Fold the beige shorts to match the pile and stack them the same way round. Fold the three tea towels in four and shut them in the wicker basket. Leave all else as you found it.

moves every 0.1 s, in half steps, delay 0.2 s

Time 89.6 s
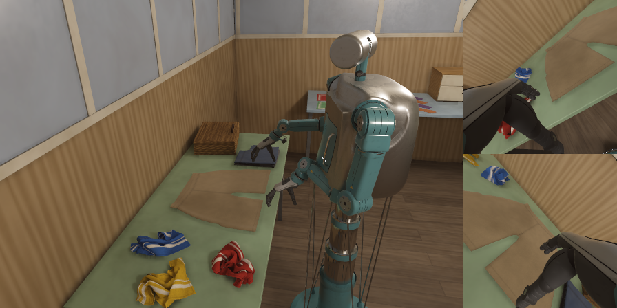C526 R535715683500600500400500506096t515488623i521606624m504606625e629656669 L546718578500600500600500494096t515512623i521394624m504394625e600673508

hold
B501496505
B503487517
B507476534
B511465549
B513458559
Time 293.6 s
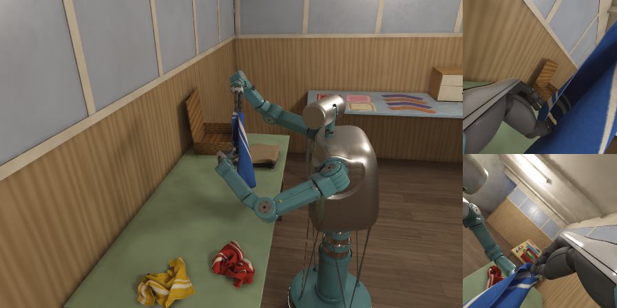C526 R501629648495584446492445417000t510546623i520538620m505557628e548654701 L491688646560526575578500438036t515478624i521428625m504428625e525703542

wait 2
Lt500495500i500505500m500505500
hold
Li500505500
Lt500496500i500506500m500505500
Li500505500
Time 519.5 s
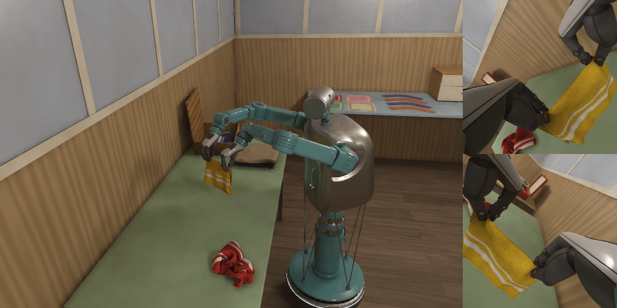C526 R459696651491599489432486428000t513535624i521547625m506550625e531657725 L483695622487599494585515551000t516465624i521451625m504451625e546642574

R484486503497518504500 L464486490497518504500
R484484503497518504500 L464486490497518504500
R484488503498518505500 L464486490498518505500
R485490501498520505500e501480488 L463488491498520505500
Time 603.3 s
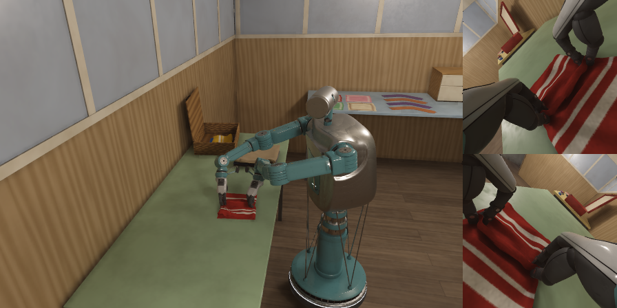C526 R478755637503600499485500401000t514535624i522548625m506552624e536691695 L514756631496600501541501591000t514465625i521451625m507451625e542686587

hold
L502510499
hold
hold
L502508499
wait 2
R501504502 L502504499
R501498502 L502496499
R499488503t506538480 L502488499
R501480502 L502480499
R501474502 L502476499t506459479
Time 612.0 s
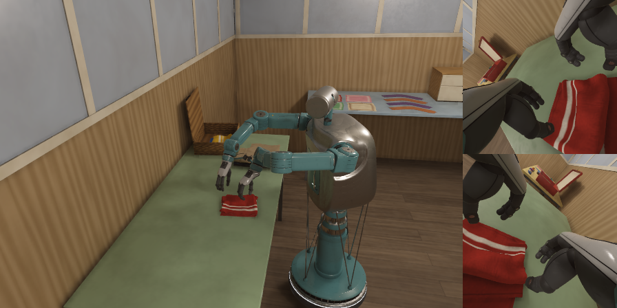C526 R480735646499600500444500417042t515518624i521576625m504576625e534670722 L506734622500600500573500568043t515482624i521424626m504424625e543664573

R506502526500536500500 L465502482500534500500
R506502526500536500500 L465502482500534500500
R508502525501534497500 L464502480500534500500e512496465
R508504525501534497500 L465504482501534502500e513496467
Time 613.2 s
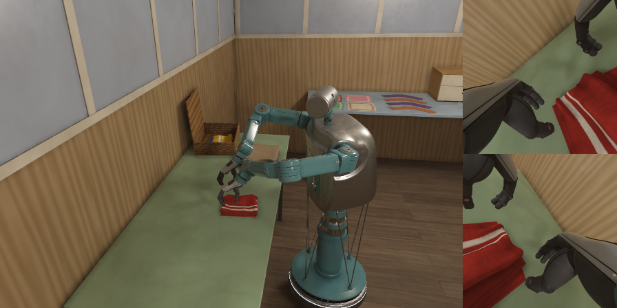C526 R484739659500600500402500479042t515518624i521576625m504576625e536662727 L485739614500600499600500499043t515482624i521424626m504424625e548666557

R508522503500534500500 L475522508500530500500
R506520504500528500500 L481518507500526500500
R503514501500520500500 L487514506500518500500e497502508
L491506504501510502500
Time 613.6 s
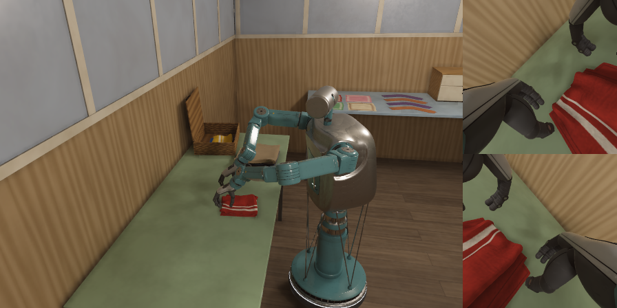C526 R486744659500600500400500504042t515518624i521576625m504576625e534664721 L480744616500600500597500477043t515482624i521424626m504424625e548669558

hold
R501500502 L500500500500500500500
hold
R500500500500502500500
R498504501500504500500 L499504498502498499500
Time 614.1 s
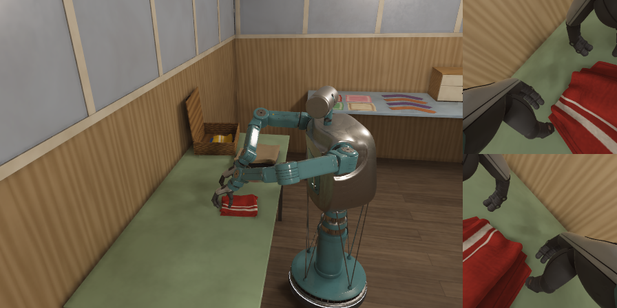C526 R486745659500600500401500510042t515518624i521576625m504576625e534666720 L478745617500600500595500470043t515482624i521424626m504424625e547670559

R498510501498504501500 L499508498502496499500
R498516501496506500500 L498514496504492498500
R499520503496510500500 L498520496504492500500
R497522504496512500500 L498522496504490500500
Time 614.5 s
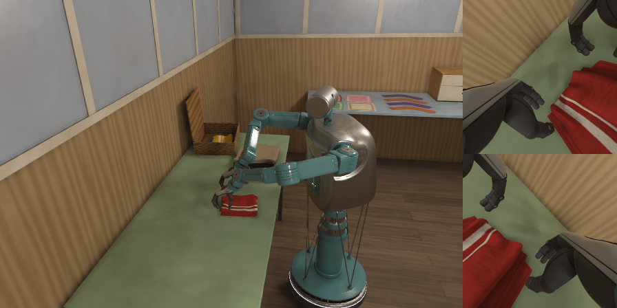C526 R486747660499600499401499513042t515518624i521576625m504576625e534667719 L478747616501600501596500472043t515482624i521424626m504424625e547670559

R496522502496510500500 L498522496505490497500
R498522501496506500500 L499522498504494498500
R500520500498504501500 L500522500
R500516500e498504492 L501516502
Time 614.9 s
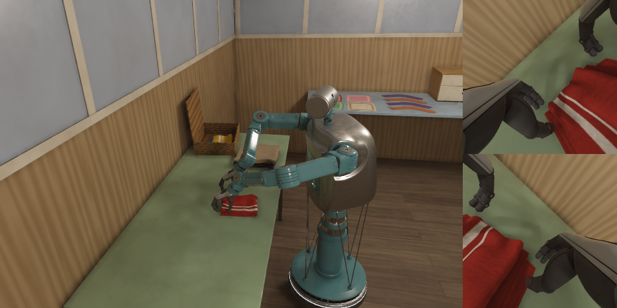C526 R485751660499600496402500520042t515518624i521576625m504576625e534670719 L478751616502600505598499479043t515482624i521424626m504424625e547674559

R499512498 L501512502
R500506500
hold
hold
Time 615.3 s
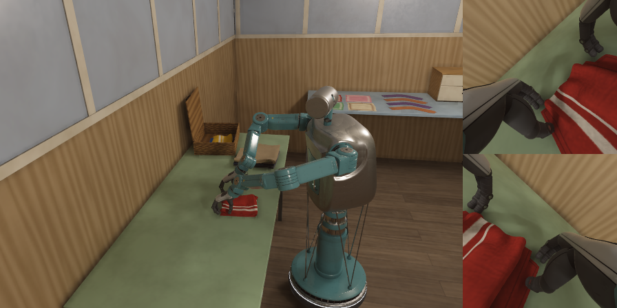C526 R485754660499600495402500522042t515518624i521576625m504576625e533672718 L478754616501600505598500479043t515482624i521424626m504424625e547676560

hold
L500502500
R500504500 L500504500
R499506498 L500506500
R499508498 L500506500
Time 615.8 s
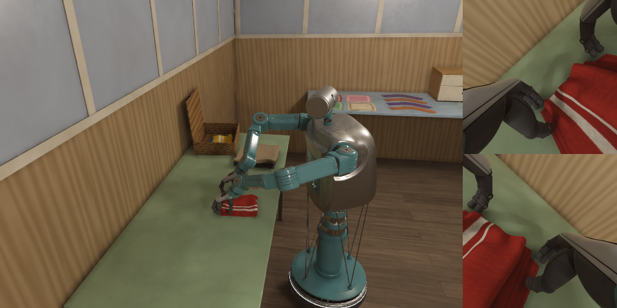C526 R485755660499600495402500522042t515518624i521576625m504576625e533672718 L478755616501600505598500479043t515482624i521424626m504424625e547677560

R500508500 L500508500
R500508500 L501508502
R500508500 L501508502
R500510500 L500510500
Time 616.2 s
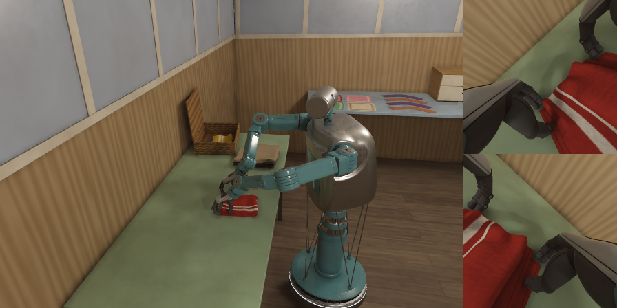C526 R485756660499600495402500522042t515518624i521576625m504576625e533673717 L478756616501600505598500479043t515482624i521424626m504424625e547677560

Lt501500500
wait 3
R500508500t500504500i500496500m500496500 Lt501495500i500506500m500505500
hold
Ri500496500m500496500 Li500506500
Rt500504500i500496500m500496500 Lt500495500i500506500m500505500
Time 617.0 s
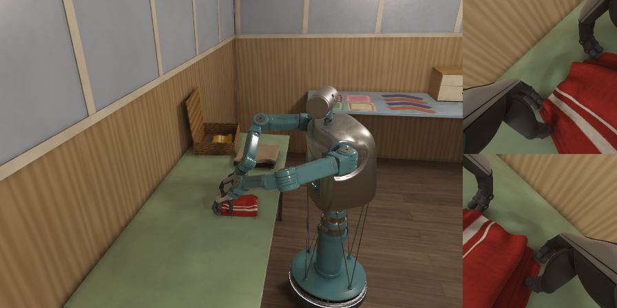C526 R485756660499600495402500522042t515518624i521575625m504575625e533674717 L478756616501600505598500479042t514482624i521425626m504425625e547678560

Rt500504500i500496500m500496500 Li500506500m500504500
Ri500496500m500496500 Lt500495500i500506500m500505500
Rt501505500i500496500m500496500 Lt501495500i500506500m500505500
Ri500496500m500496500 Lt501494500i500506500m500505500
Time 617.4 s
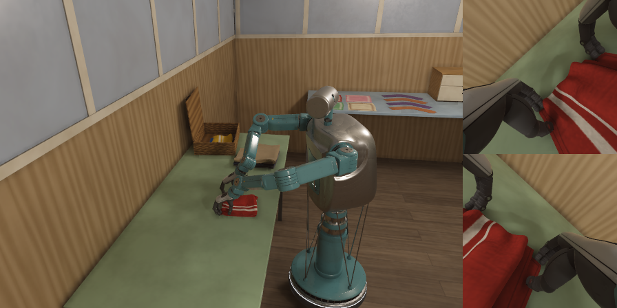C526 R485756660499600495402500522035t515520624i521570625m504570625e533674717 L478756616502600505598500479031t515479624i521433626m504432625e547678560

Rt500505500i500496500m500496500 Li500506500m500505500
Rt500505500i500496500m500496500 L499508498t500494500i500506500m500505500
Rt500505500i500496500m500496500 Lt500494499i500507499m500505500
Rt500506500i500496500m500496500 Lt500493499i500507499m500505500
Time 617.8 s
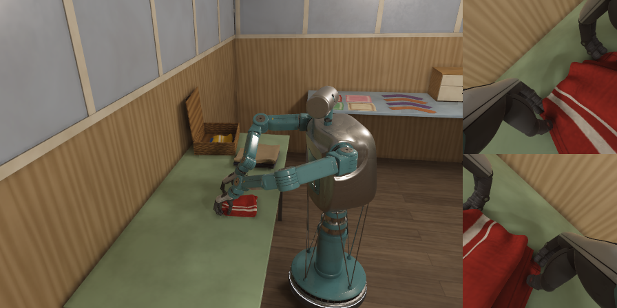C526 R485756660499600495402500522028t515522624i521566625m504566625e533674717 L478756616502600505598499479023t515476625i521439626m504437625e547678560

Rt500506500i500495500m500496500 L497510499t500494500i500506500m500505500
Rt500506500i500495500m500496500 Li500505500m500505500
Rt500506500i500495500m500496500 Lt500496500i500505499m500505500
Rt500506500i500495500m500495500 Lt500494500i500505499m500505500
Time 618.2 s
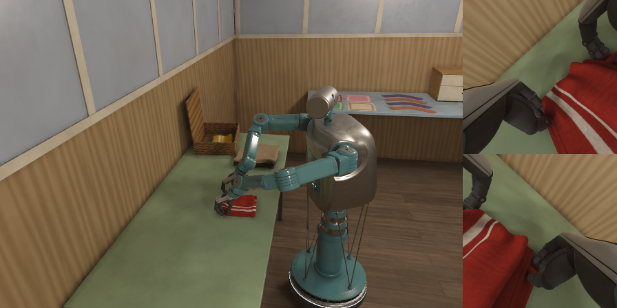C526 R485756660499600495402500522019t515527625i521560625m504560625e533674717 L478756616501600505598500479010t515470624i521448626m504443625e547678560

Rt500506500i500495500m500495500 Lt500493500m500505500
Rt500507500i500495500m500495500 Lt500498500m500505500
R499508503t500507499i500494499m500495500 Lt501489497i499505498m500503498
Rt500507499i500494499m500495500 Lt502474490i498514493m500508495
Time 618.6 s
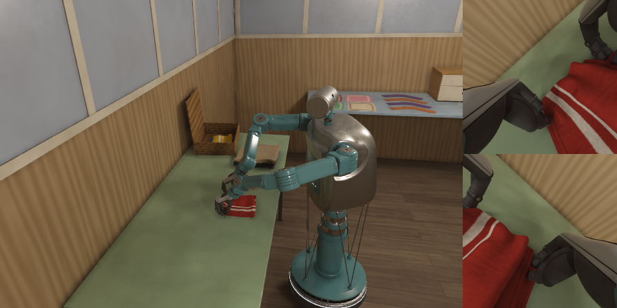C526 R485756660499600495402500522008t515532625i521555626m504555625e533674717 L478756616501600505598500479003t515468625i521452625m504449626e547678560

Rt500507499i500495499m500495500 Lt505461482i497522488m501512493
Rt500509498m500498499 L501510497t505458479i497525486m501513493
R500510500t502524491i498485494m501493496 L501510497
Rt504537482i496476488m501488493 Lt505459479
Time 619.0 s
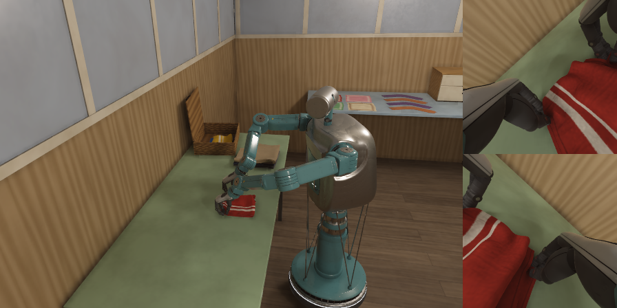C526 R485756660499600495402500522000t515535625i522551626m504550626e533673717 L478756616501600505598500479000t515467625i521452625m503452624e547678560

Rt505541478i495474486m501486492
R499508503i494477487
Rt507539479i495477487
hold
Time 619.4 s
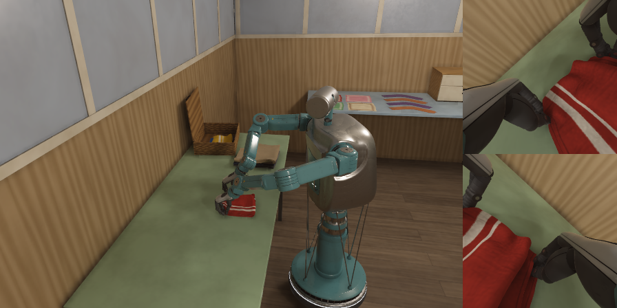C526 R485756660499600495402500522000t513538624i523547625m505550625e533674717 L478755616501600505598500479000t515466625i521453625m505454624e547678560

R501510502i496476486 L502510499
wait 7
L502512499
hold
hold
hold
hold
hold
R500504504 L500506496
R501498506 L497500495
R500488509 L497490493t505459479
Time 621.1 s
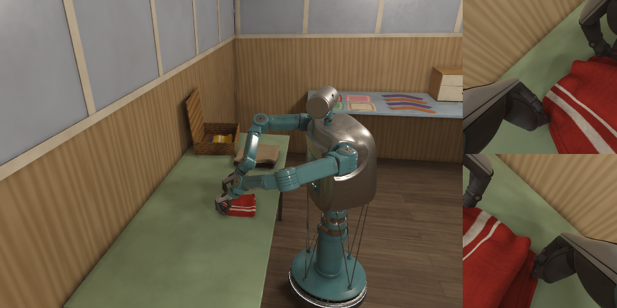C526 R485756660498600495402499522000t513538624i522548625m504550625e533674717 L478755616501600505598500479000t515466625i521452625m505454624e547678560

R498478510 L494480492
R497474512503500501500 L491474491499500503500
R500476513504498503500 L490476489497498504500
R499478516504498503500 L490478489497500504500
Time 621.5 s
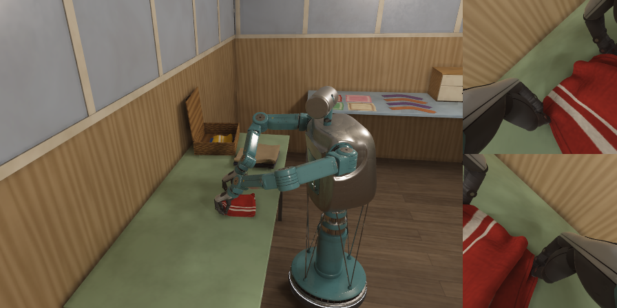C526 R485753661499600495402500522000t513539624i522548625m504550625e533672719 L477753615501600505598500479000t515466625i521452625m505454624e547676559

R499478516505500502500 L489478492498500505500
R499478516505500502500 L489478492498500505500
R498478514505500502500e503478507 L489480492497500504500
R500482513e503480507 L492484493497500504500
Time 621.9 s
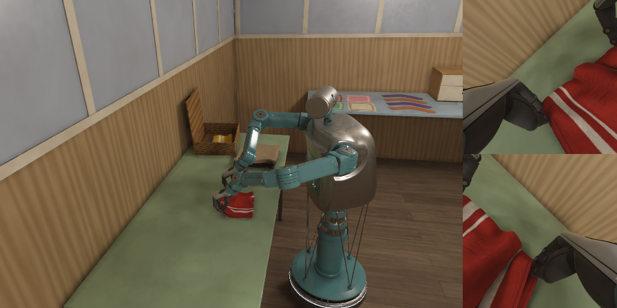C526 R485748665497600498402497521000t513539624i522548625m504551625e534669722 L475748613498600503598502480000t515466625i521452625m505454624e548674558

R500486509503500501500 L493488495497500504500
L496494495
hold
hold
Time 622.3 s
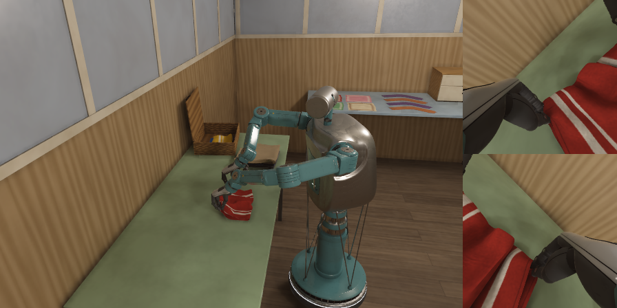C526 R484744668496600501402496521000t513539624i522548625m504550625e535665724 L473744611495600501598505479000t515465625i521452625m505454624e548672557

R500500500
hold
R500494500 L500496500
R500484500501500502500 L500484500501500502500
R501470502501500506500 L500470500502500504500e504480494
R499458503502500508500 L499458498501500506500
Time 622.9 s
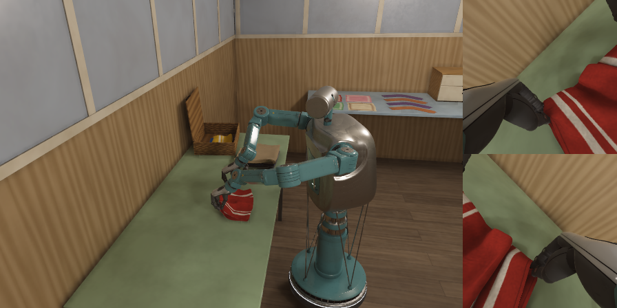C526 R484743668496600501402495521000t513539624i522548625m504550625e535665724 L472743611495600501598505479000t515465625i521452625m505454624e548672557

R500452504501502506500 L497450499502500508500
R500450504501502506500 L497450499502500508500
R500448504502500508500e507468505 L497448499502502508500i496526485
R499448503502500508500e509464505 L497448499502502508500
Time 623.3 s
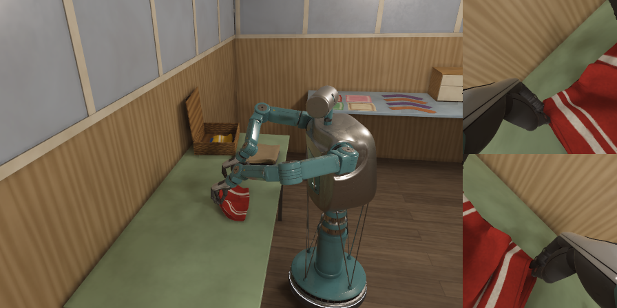C526 R484734668491600502403490521000t513539624i522548625m504550625e536660725 L472734611490599502597510479000t515465625i521452625m505454624e549667555

R501450502502500508500 L497448499502500508500
R500448504503502507500 L497448499503500507500t505459479m500510494
R500450504503502507500 L497450499503500505500e509474491
R499448503502500508500 L497450499501502506500e508472494
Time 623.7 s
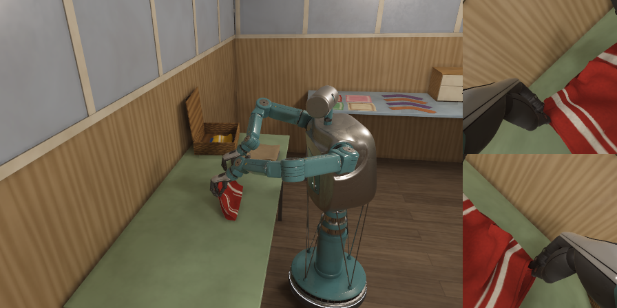C526 R484723669484599503404484521000t513539624i522548625m504550625e537653727 L471723611484599503596516479000t515465625i522452625m505454624e551663552

R502450504502500508500 L498448501502502508500m500510494
R502448504502500508500 L497446499502500508500
R499448503502500508500 L497450499502500508500
R499450503501500506500e513470505 L497450499502500508500
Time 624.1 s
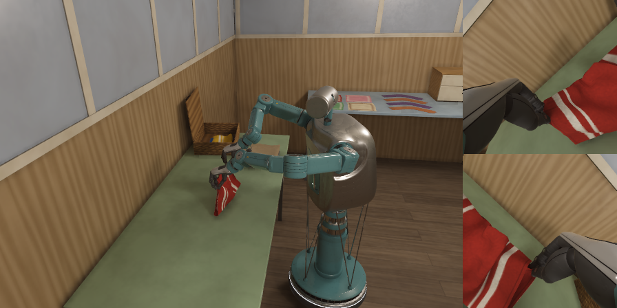C526 R484712670479598505405478521000t513539624i522548625m504550625e539648729 L471712611479598505595522478000t515465625i522451625m505454624e553657550

R500450504501502506500 L497450499502500508500
R502448504503502507500 L497446499502500508500
R501454502503500507500 L497456499501502506500
R498464501501500506500 L497466499503502505500e505484497
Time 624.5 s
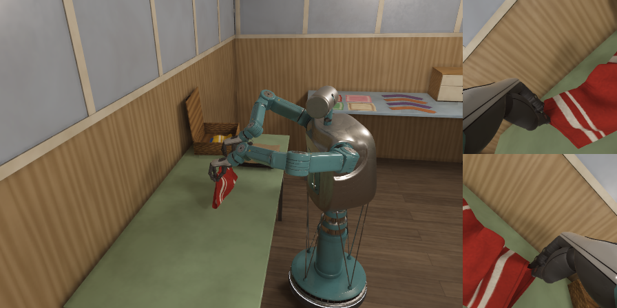C526 R483701671473596506406473522000t513539624i522548625m504550625e542642730 L470701610473596506594528479000t515465625i522451625m504454624e555654549

R499480503 L499478498502500504500
R501490502i496476487 L500490500
hold
hold
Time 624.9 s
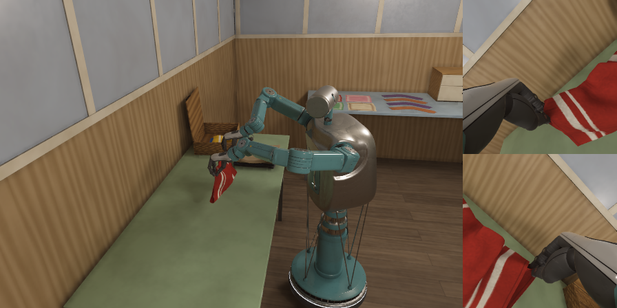C526 R483694671470595507407469522000t513539624i522548625m504550625e544639730 L469694610470595507593531479000t515465625i522451625m504454624e557651548

hold
hold
hold
hold
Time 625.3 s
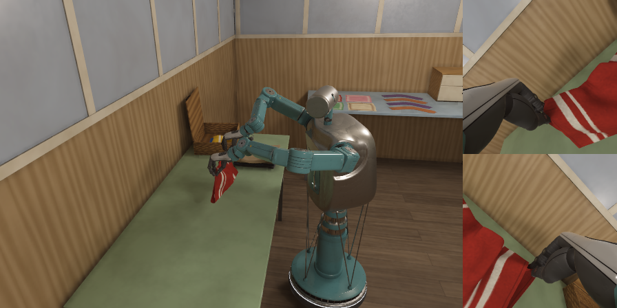C526 R483694671470595507407469522000t512538624i522547625m504550625e544639731 L469694610470595507593531479000t515465625i522451625m504454624e557651548

hold
hold
R507502497 L508502498
R515504495 L517502494499500498500
R525506492501500497500 L527504491498500496500
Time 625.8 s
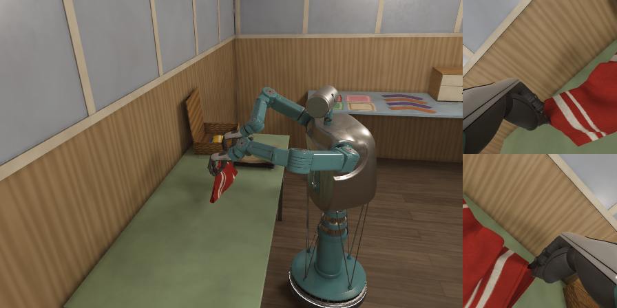C526 R483694671470595507407469522000t512538624i522547625m504550625e544639731 L469694610470595507593531479000t515465625i522451625m504454624e557651548

R532506493500500496500 L533506491500500496500
R534506493499500494500 L535508490500498496500
R534506493e504492498 L535506490499498494500
R536508492500498496500e505490496 L535506490497500495500
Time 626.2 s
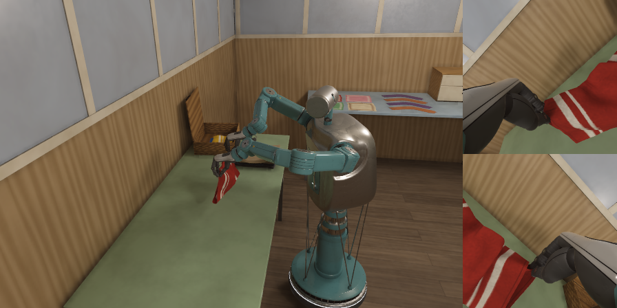C526 R488695670472596507407471521000t512538624i522547625m504550625e544639730 L475695609472596507593529478000t515465625i522451625m504454624e559651545

R536508492499498494500 L537508489498500496500
R534508493 L537508489500500496500e518494482
R534508493498500496500 L537508489499500494500
R536508492497500495500 L537508489497500495500
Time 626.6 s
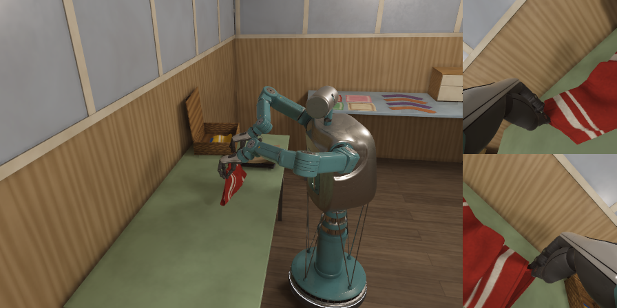C526 R496697668475597506406474521000t512538624i522547625m504550625e545637730 L482697607475597505594526479000t515465625i522451625m504454624e562651541

R535508490499500494500 L535508490497498495500
R533510491499500494500 L535508490499498494500
R533510491499500494500 L535510490499500494500
R536512492499500494500 L536512492499500494500
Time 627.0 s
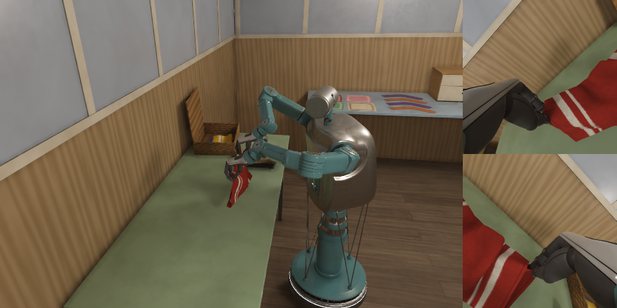C526 R504699666478597505405478521000t512538624i522547625m504550625e545637729 L490698604478597504595522479000t515465625i522451625m504454624e566650537

R536512492499500494500e500494491 L533514491499500494500
R533514491499500494500 L533514491499500494500
R533514491499500494500 L533514491498500492500
R533516491498500492500 L533514491498500492500e514496491
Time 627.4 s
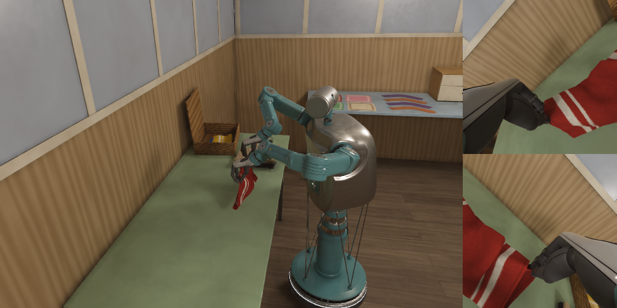C526 R511701665483598504404482521000t512538624i522547625m504550625e544637727 L498701602482598504596518479000t515465625i522451625m504454624e570651534

R531516492498500492500 L533514491498500492500
R533516491498500492500 L534516493498500492500
R533516491499500494500 L534518493497500493500
R531520492499500494500 L531520492497500495500
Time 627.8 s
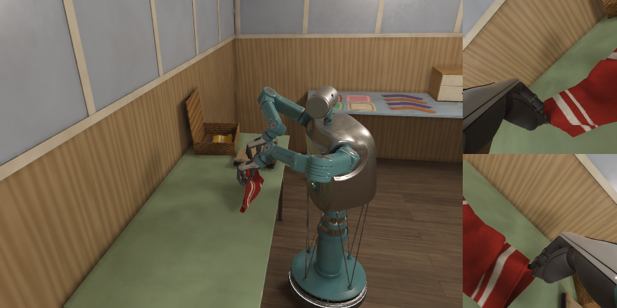C526 R518704663487599503403486521000t512538624i522547625m504550625e543637725 L504704601487599503597513479000t516465625i522452625m504455624e573651531

R528524493499500494500 L527522491499500494500
R524528495497500495500 L523528493499500494500
R516532497497500495500 L516532497499500494500
R502534499499500494500e493512495 L503534501
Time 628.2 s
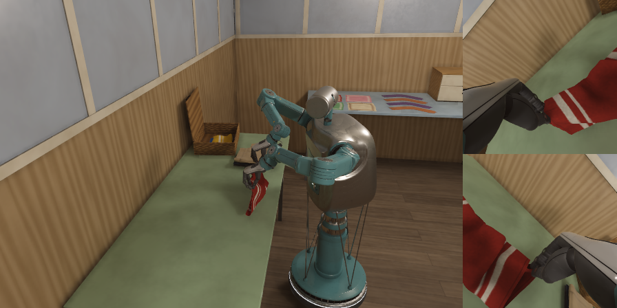C526 R525709661492600502403492521000t512538624i522547625m504550625e542639722 L512708599492600502597508479000t516465625i522452625m504455623e575653529

R488532503e493514503 L487534504498500496500
R478530506e494516505 L478532506
R475530508499500498500e494520510 L475530508
R474528506 L474528506
